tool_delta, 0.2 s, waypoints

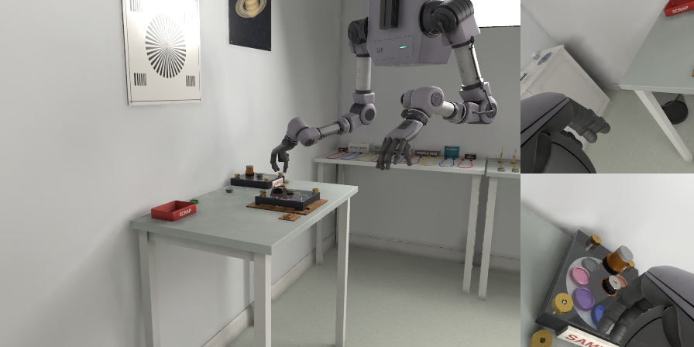R 91 345 1916, 7 99 8, -71 -1 71, 32, tips 15 23 124, 23 70 125, 5 71 125, -11 40 66, -27 37 60. L 416 219 1304, 0 100 0, 89 0 45, 96, tips 15 12 123, 26 -105 124, 5 -107 125, -16 -106 122, -40 -102 103. Base. Camera 434, 0 19 98, 100 0 0

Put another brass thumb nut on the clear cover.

R481510506494498449501t500500500i500500500m500500500r500500500l500500500 L500500500500500500500t500500500m500500500r500500500 B500500500
